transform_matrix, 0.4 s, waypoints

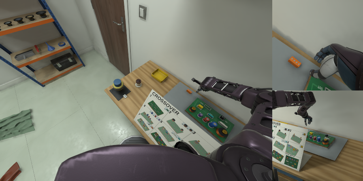R 499 -488 99, 0 1 -100, 59 -81 -1, 29, tips 13 18 104, 20 60 105, 5 60 105, -8 34 55, -18 33 50. Base. Camera 121 -4 694, 54 0 -84, 0 -100 0
matrix: 0.805 0.593 -0.004 0.499 0.593 -0.805 0.005 -0.488 0.000 -0.007 -1.000 0.099; gripper: 0.029; thumb: 0.013 0.018 0.104; index: 0.020 0.060 0.105; middle: 0.005 0.060 0.105; ring: -0.008 0.034 0.055; little: -0.018 0.033 0.050
base: 0.000 0.000 0.000

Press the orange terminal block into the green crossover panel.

matrix: 0.819 0.573 -0.001 0.534 0.573 -0.819 -0.002 -0.466 -0.002 0.001 -1.000 0.080; index: 0.021 0.060 0.105; middle: 0.005 0.061 0.105; ring: -0.009 0.034 0.055; little: -0.017 0.033 0.050
